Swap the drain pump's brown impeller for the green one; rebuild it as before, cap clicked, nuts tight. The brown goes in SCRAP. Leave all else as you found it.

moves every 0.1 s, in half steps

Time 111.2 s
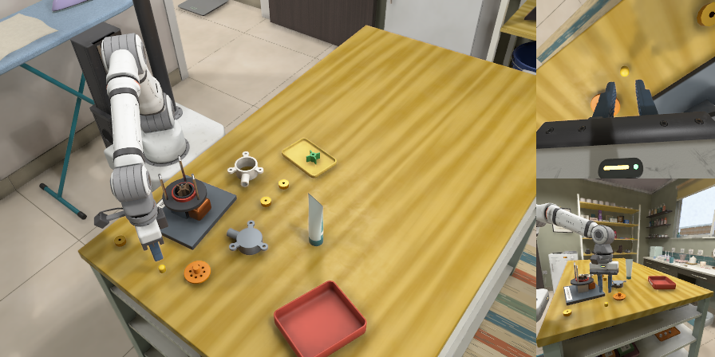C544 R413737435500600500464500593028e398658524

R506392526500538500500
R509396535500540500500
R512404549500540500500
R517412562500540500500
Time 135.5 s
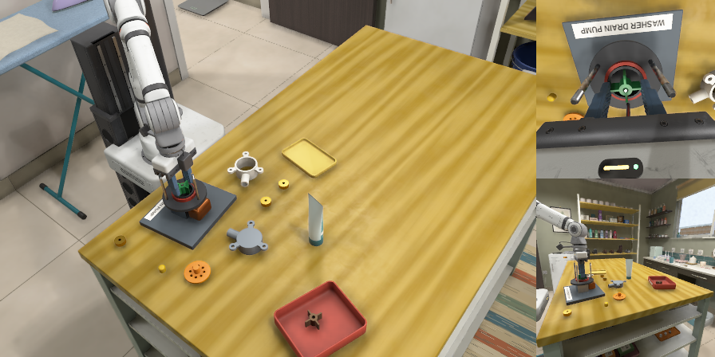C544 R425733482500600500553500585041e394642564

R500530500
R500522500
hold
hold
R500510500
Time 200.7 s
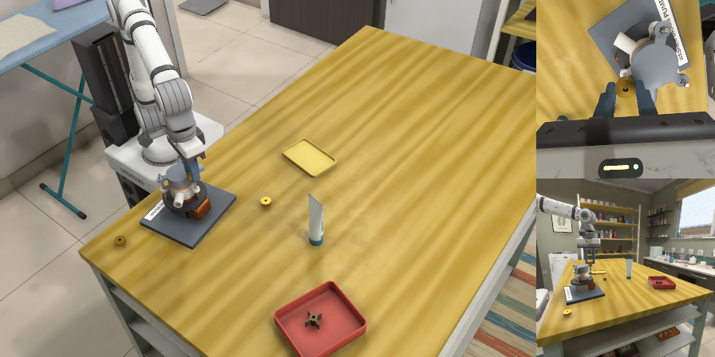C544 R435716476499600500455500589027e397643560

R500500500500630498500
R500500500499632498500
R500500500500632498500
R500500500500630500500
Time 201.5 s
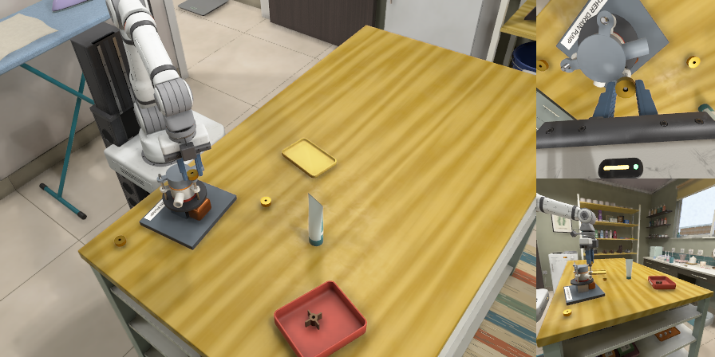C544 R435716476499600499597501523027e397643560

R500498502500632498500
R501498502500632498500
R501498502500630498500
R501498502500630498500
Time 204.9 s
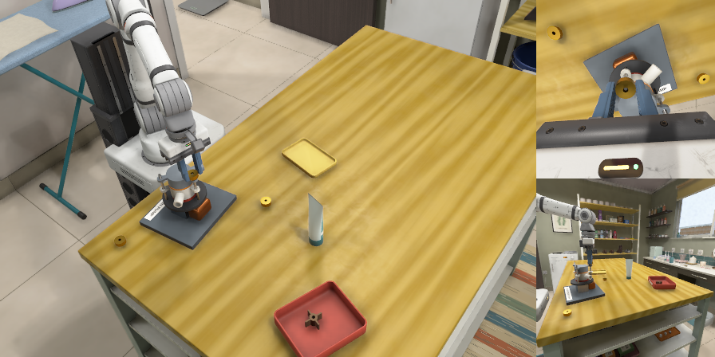C544 R435716476500600500421500439028e397643560

hold
R500500502500500500512
hold
hold
hold
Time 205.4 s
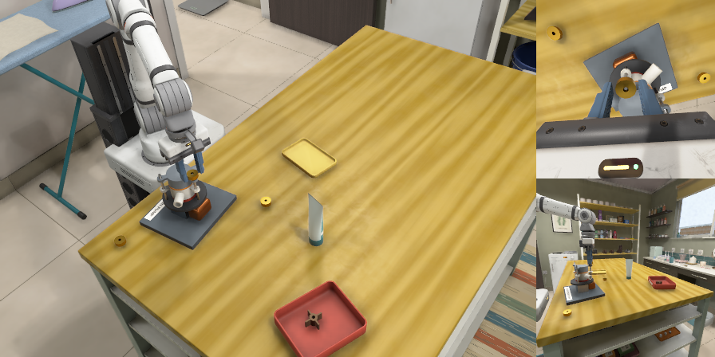C544 R435716476500600500421500439040e397643560

R500496500
R500480500
R494462499500496500500
R468446490500474500500
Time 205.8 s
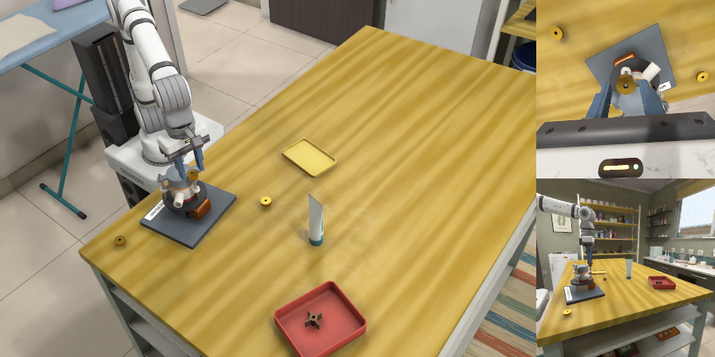C544 R434713476500600500421500438040e397643560

R434444477500448500500
R405456467500418500500
R392476462500398502500
R390500461500388502500
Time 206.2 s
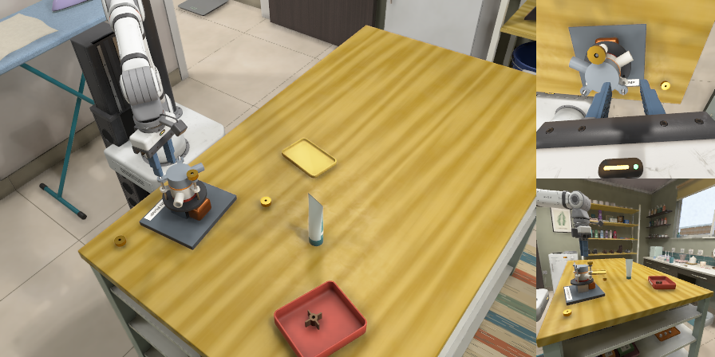C544 R418704470500600500461500408040e394643560

R390518461500386502500
R394538462500386502500
R402556464500386502500
R415576470500386502500
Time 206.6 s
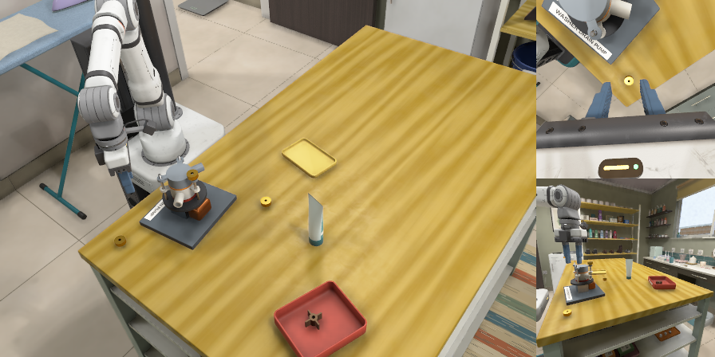C544 R397711462500600500537500407040e390644555

R428590475500386502500
R445600482498386501500
R458608485500386502500
R472612489500386502500
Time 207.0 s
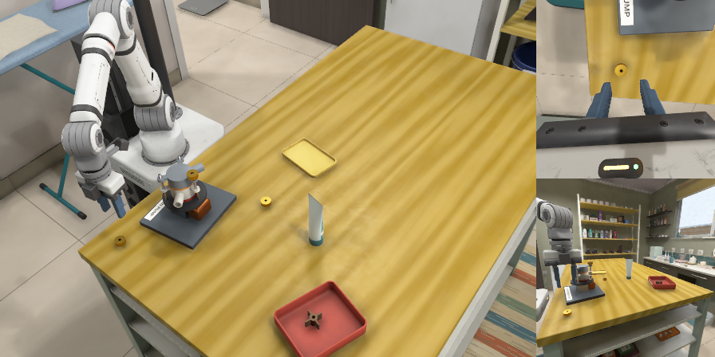C544 R385730458500600500592500460040e388646548

R482608491500388502500
R491586496500404502500
R496558499500424502500
R500530500498456500500
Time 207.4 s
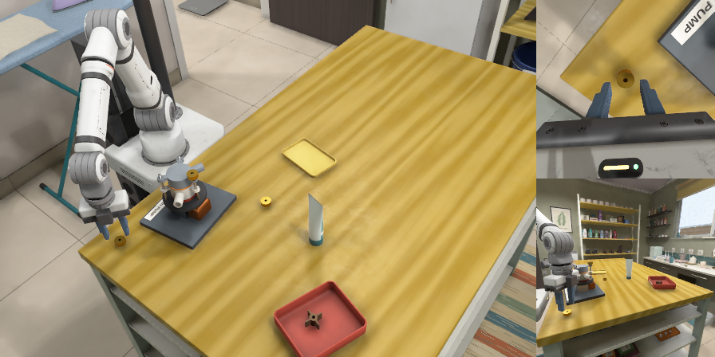C544 R383748457500600500597500525040e387648541

R500510502498482500500
hold
R500498500
hold
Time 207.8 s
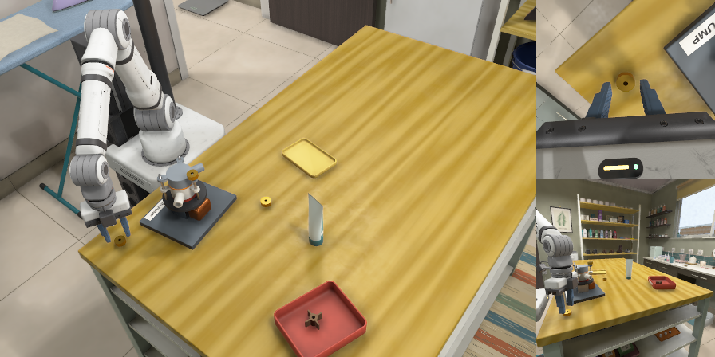C544 R383749457500600500594500533040e387648541

hold
hold
R500500500
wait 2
R500510500
R500522500
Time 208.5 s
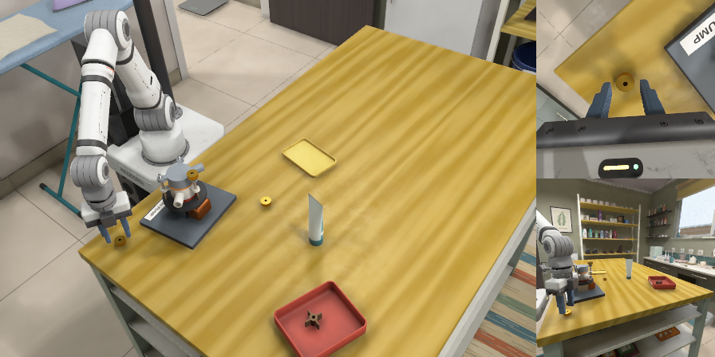C544 R383751457500600500594500533040e387649540

R500526500
R500522500
R500514500
hold
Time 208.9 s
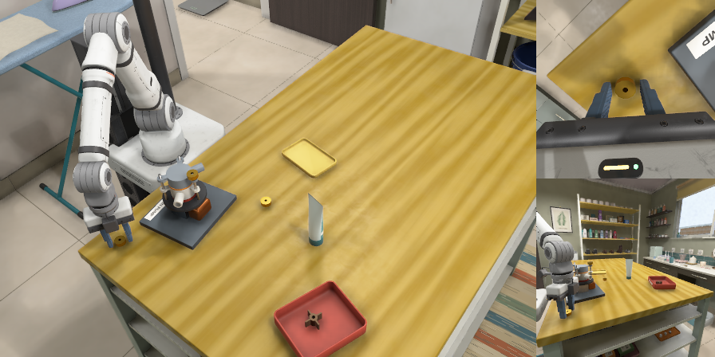C544 R383755457500600500594500533040e387649538

hold
R500498500500500500460
hold
hold
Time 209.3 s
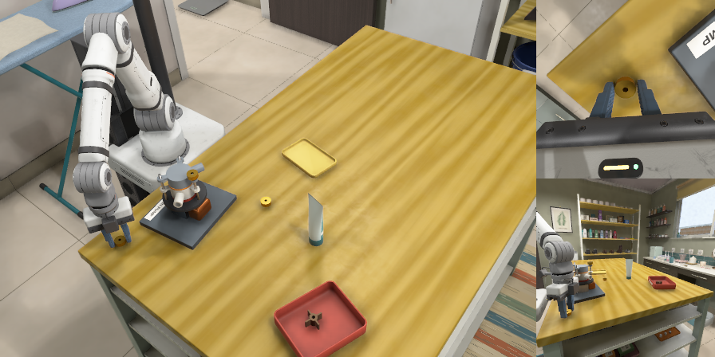C544 R383754457500600500594500533029e387649538

hold
hold
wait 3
R500490502
R500476502500496500500
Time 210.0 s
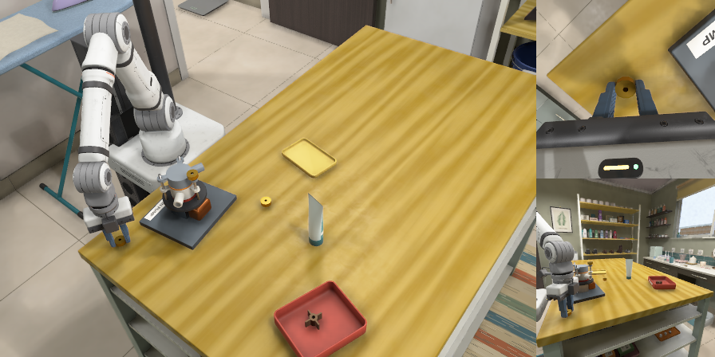C544 R383754457500600500594500533027e387649538

R500448500500474500500
R502424500500446500500
R503404503500418500500
R507396506501400502500
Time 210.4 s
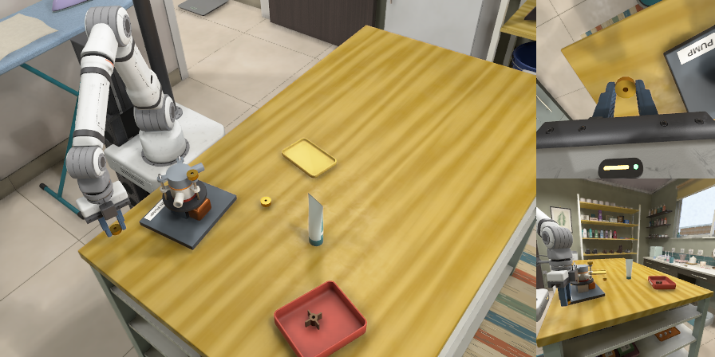C544 R383740457500600500579500562027e387647544

R512394509501390502500
R517394513500386502500
R525396517500386500500
R531400523500386500500
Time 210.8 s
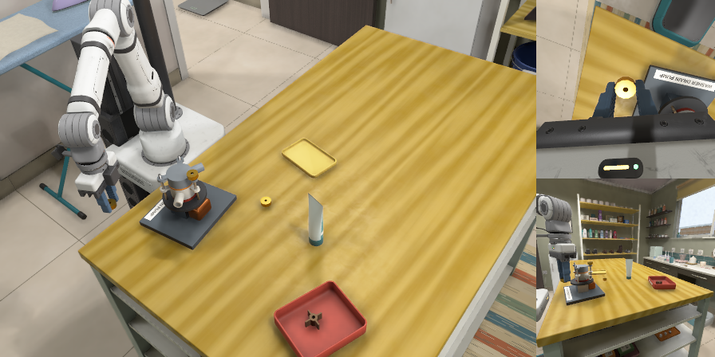C544 R386719460500600499514501599027e388645552

R544412530502386500500
R556424539500386500500
R572446549500386500500
R581470554500386500500
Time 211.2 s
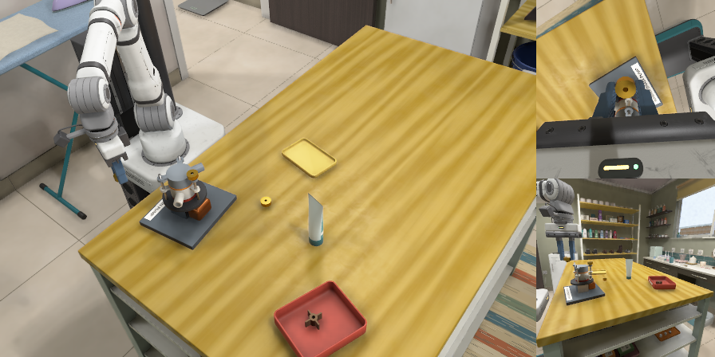C544 R397704467500600500439500580027e390643560

R583500556500386500500
R576520550500390500500
R556526539500406500500
R537522526500426500500
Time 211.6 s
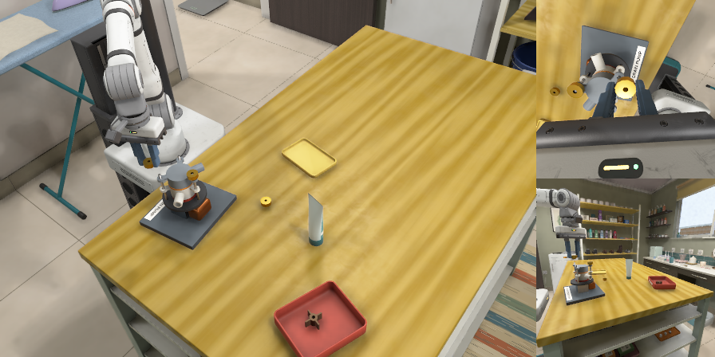C544 R411706477500600499402500518027e391642568

R517514513500456500500
hold
hold
hold
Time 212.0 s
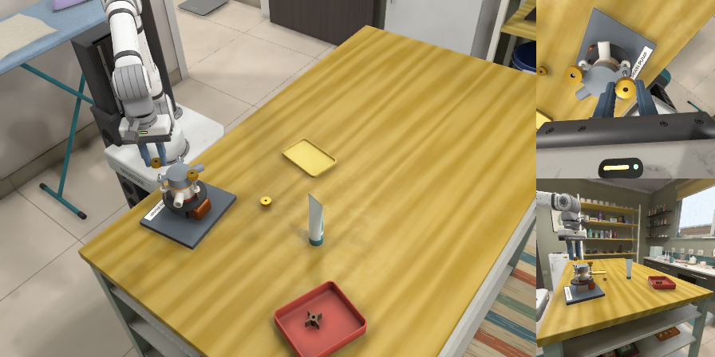C544 R414708479500600500400500498027e391642569

R500510494
R501520490
R500532492
R501536496
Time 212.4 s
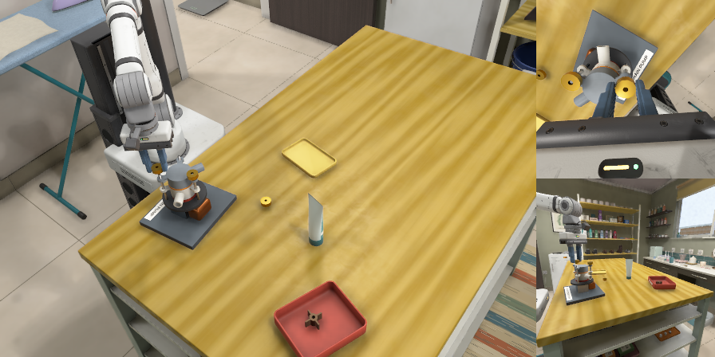C544 R414712477500600500400500498027e391642568

R500534500
R500524500
R500512500
hold
hold
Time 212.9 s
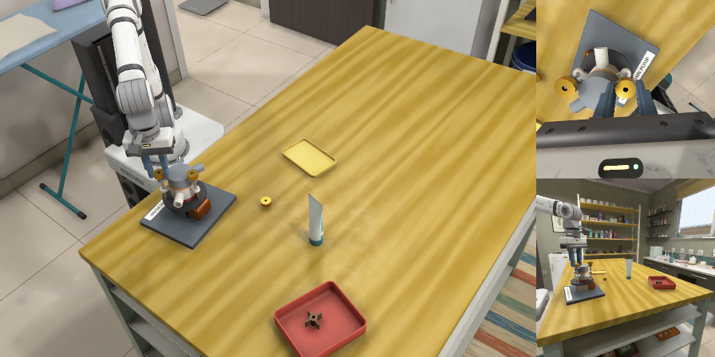C544 R414716477500600499400500498027e391642567

R500504500502546500500
R500504500500594498500
R500504500500624498500
R500504500500630498500
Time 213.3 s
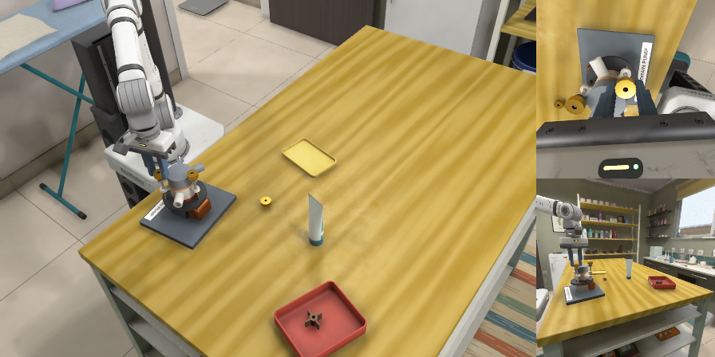C544 R414716478500600499412500547027e391642567

R500504500502632499500
R498504500500632498500
R498504500500632498500
R498504500500632498500
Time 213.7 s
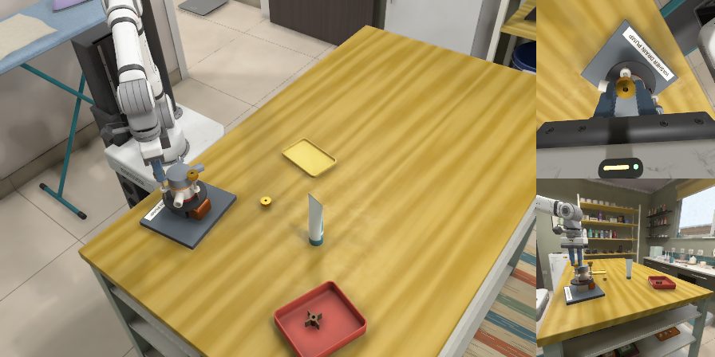C544 R414716477499600500482500598026e392642567

R498504500500632498500
R498504501500632498500
R498502501500634498500
R500502502500634498500
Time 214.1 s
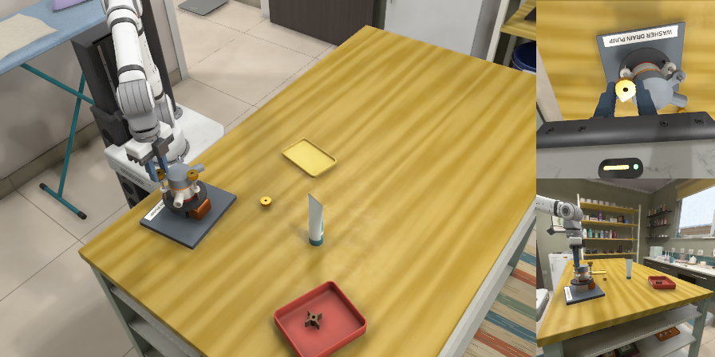C544 R414716477500600500566500575026e392642566

R500502502500632498500
R500502502500632498500
R500502502500632498500
R500502502500632498500
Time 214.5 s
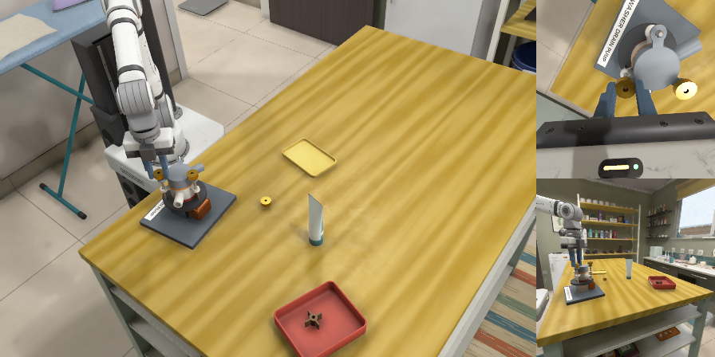C544 R414716477499600500600501495026e392642566

R501502502500632498500
R501502502499632498500
R501502502499632498500
R501502502499632498500
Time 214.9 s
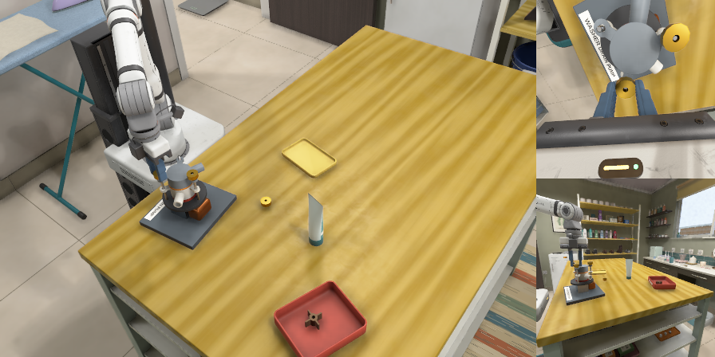C544 R413716477499600500558501419026e392642566

R501502502499632496500
R502502500499632498500
R502502500499632498500
R502502500499632498500
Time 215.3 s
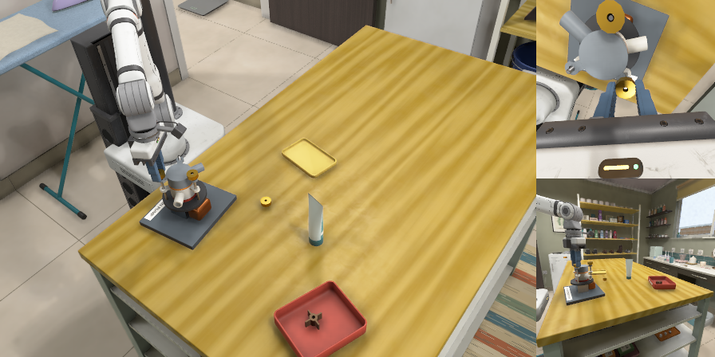C544 R413716477499600501473500404026e392642566

R502502500499632498500
R502502500499624498500
R502502499499582498500
R502502499498536500500
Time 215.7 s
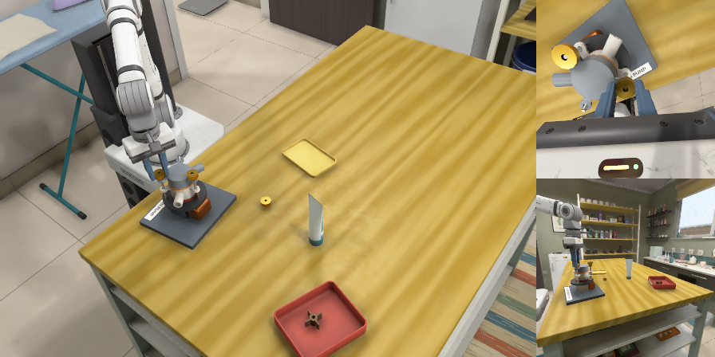C544 R414716478500600501413500451026e392642566

hold
hold
R500502498498500500511
hold
hold
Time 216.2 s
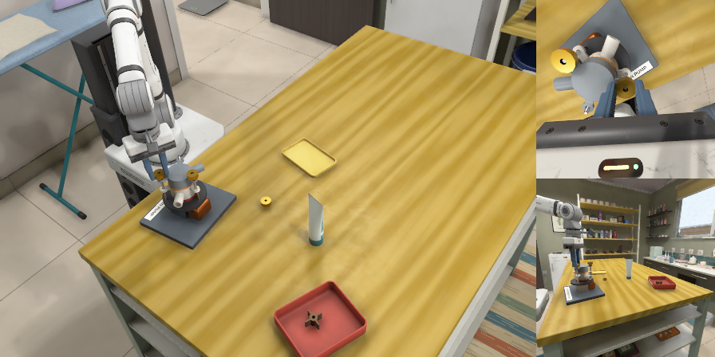C544 R414716478500600500411500454028e392642566

hold
R500498500500492500500
R500496500500452500500
R500498500500408500500
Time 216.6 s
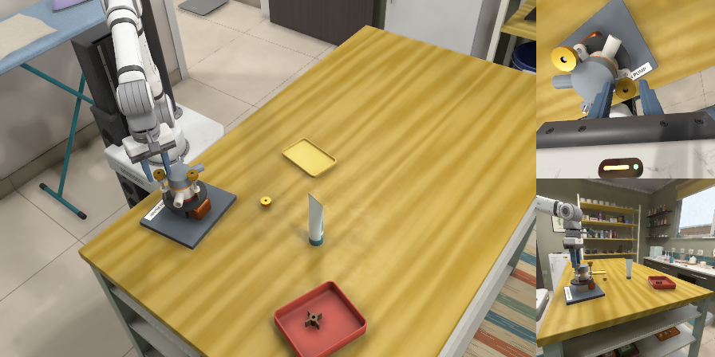C544 R414716477500600500417500444037e392642566

R500498500500380500500
R500498500500372500500
R500500500500370500500
R500500500500370502500
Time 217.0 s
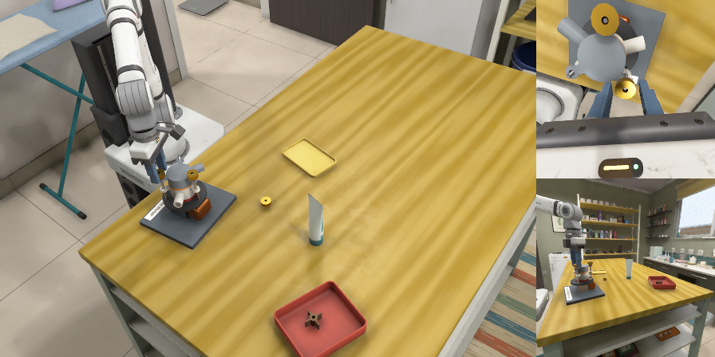C544 R414716477500600500488500401037e392642566

R500500500498370501500
R500500500500370500500
R500500500500370500500
R500500500500368502500
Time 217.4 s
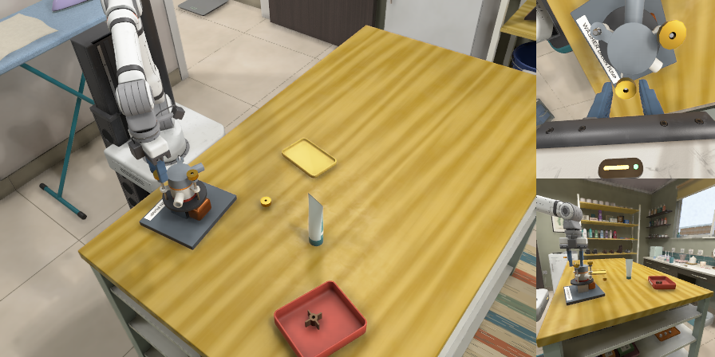C544 R414716477500600500570500428037e392642567

R500500500500368502500
R500500500500370502500
R500500500500370500500
R500498500500370500500
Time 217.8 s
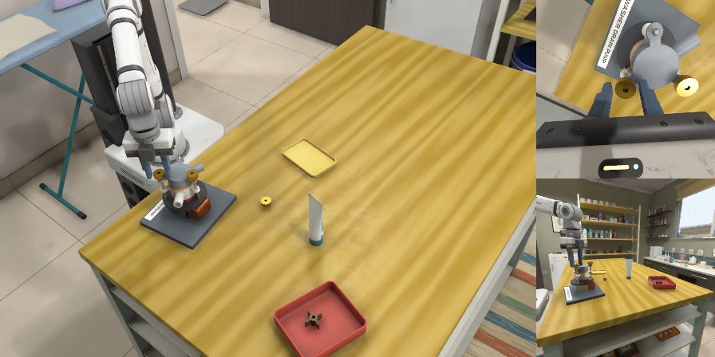C544 R414716477500600500599500510037e392642567

R500498500500370502500
R500500500500370502500
R500502500500368502500
R500500500500368502500
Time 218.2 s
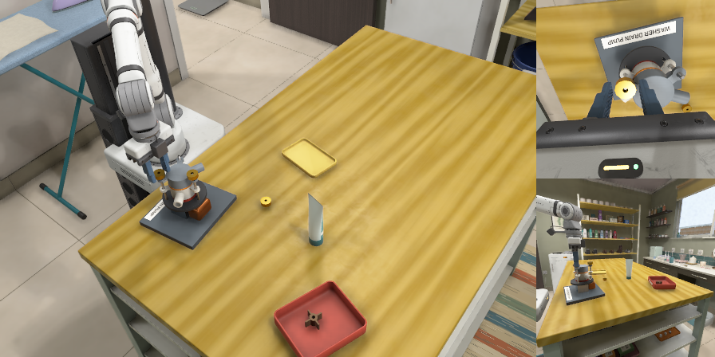C544 R414716477500600500554500584037e392642567

R500500500500370502500
R500500500500370502500
R500500500500370500500
R500498500500370500500
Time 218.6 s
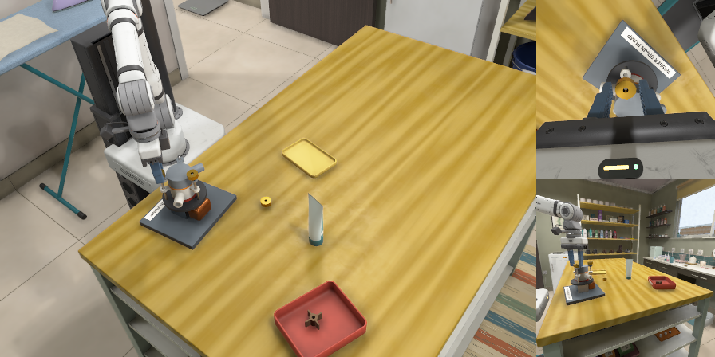C544 R414716477500600500467500594037e392642567

R500498500500370502500
R500500500500370502500
R500500500500368502500
R500500500500378500463
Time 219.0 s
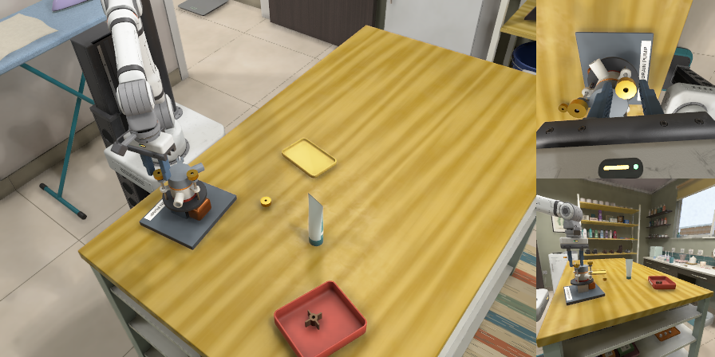C544 R414716477500600500406500533037e392642566

R500500500500420500500
R500500500500466500500
hold
hold
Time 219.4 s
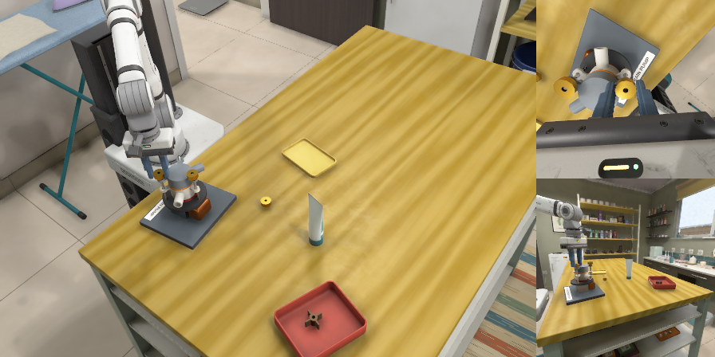C544 R414716477500600500400500498028e392642566

hold
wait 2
R500500500500548500500
R500500500500596498500
R500500500500626498500
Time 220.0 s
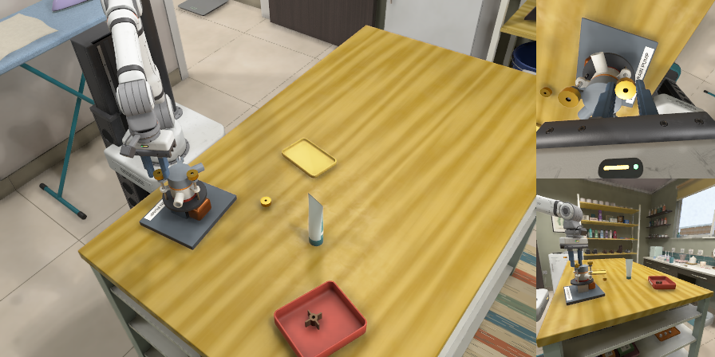C544 R414716477500600500404500528028e392642566

R500500500500628498500
R500500500500630498500
R500500500499630498500
R500498500499630498500
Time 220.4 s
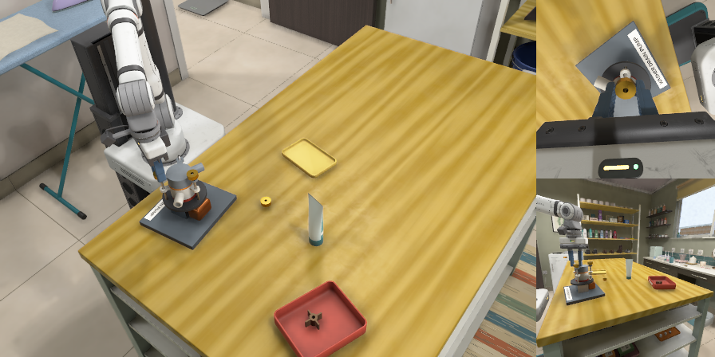C544 R414716477499600500461499592028e392642566

R500498500499630498500
R500498500499632498500
R500498500499632498500
R500498500499630498500
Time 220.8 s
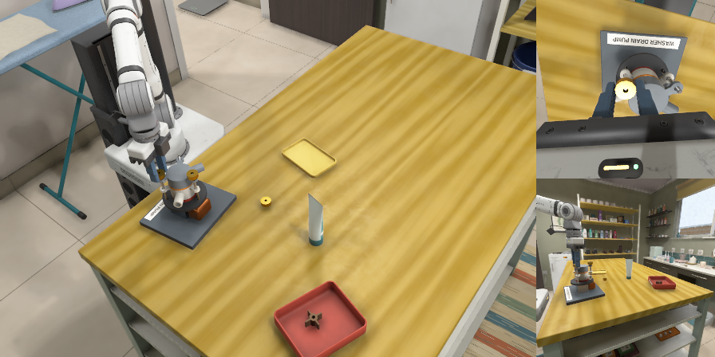C544 R414716477499600501548500587028e392642566

R500498500499630498500
R500498500498630500500
R500498500498632500500
R500498500500632498500
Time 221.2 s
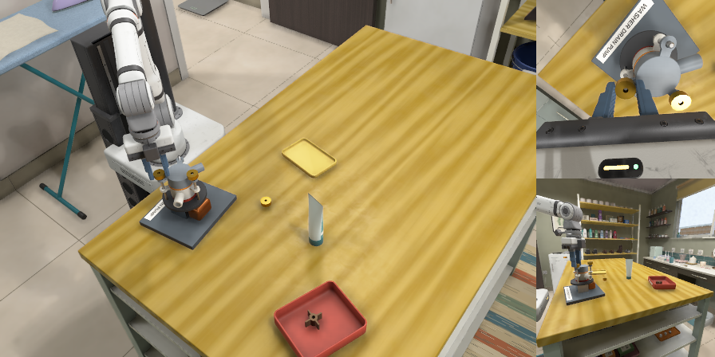C544 R414716477500600500599500517028e392642566

R500498500500630498500
R500498500500630498500
R500498500499630498500
R500498500499630498500
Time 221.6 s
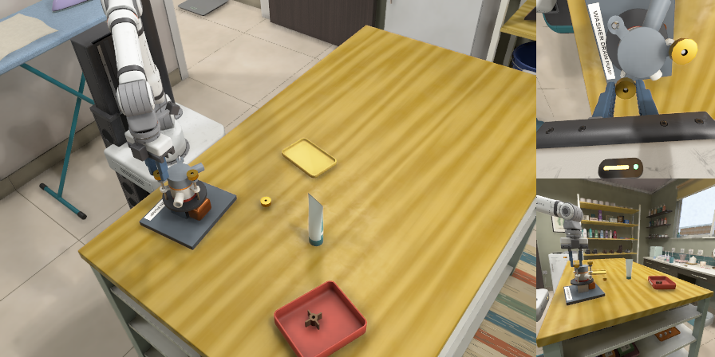C544 R414716477499600500574501433028e392642566

R500498500499630498500
R500498500499632498500
R500498500499632498500
R500498500499630498500
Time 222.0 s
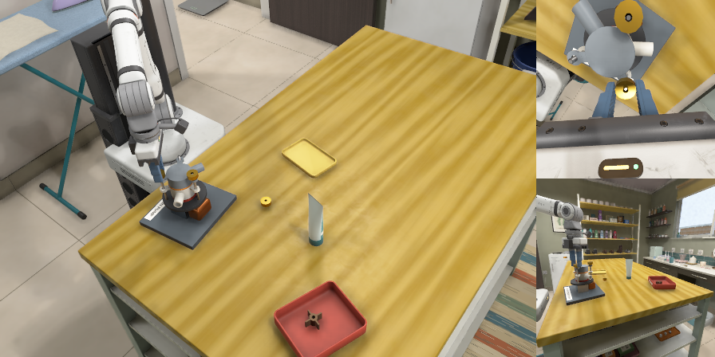C544 R414716477499600501494501400028e392642566

R500498500499630498500
R500498500498630500500
R500498500498622500500
R500498500498582500500
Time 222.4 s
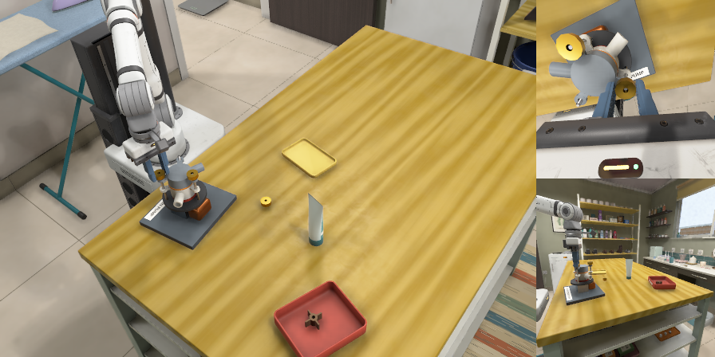C544 R414716477500600501419500441028e392642566

hold
hold
hold
R500498500498500500510
R500498500498500500509
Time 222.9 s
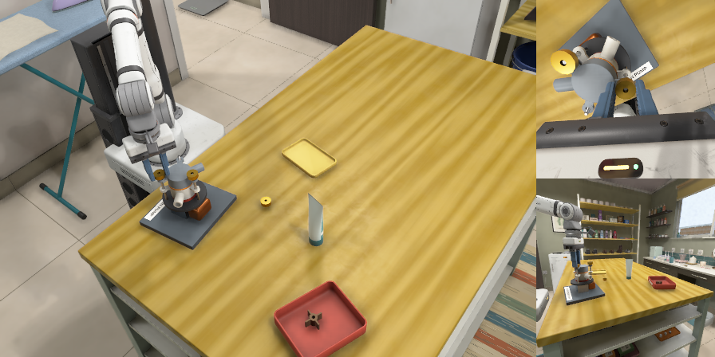C544 R414716477500600500411500454028e392642566

hold
hold
R500500500500500500500
hold
R500500500500474500500
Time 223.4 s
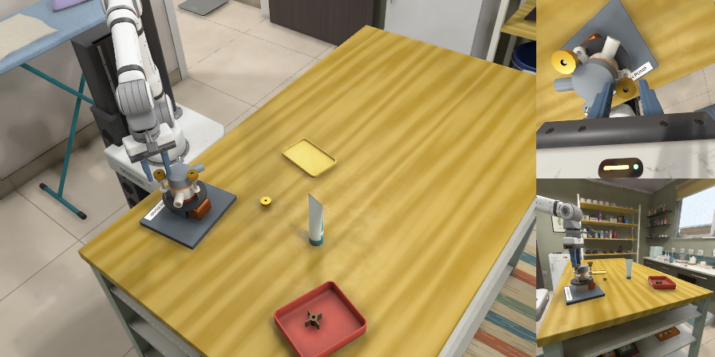C544 R414716477500600500411500454037e392642567

R500500500500428500500
R500500500500390502500
R500500500500374502500
R500500500500370502500
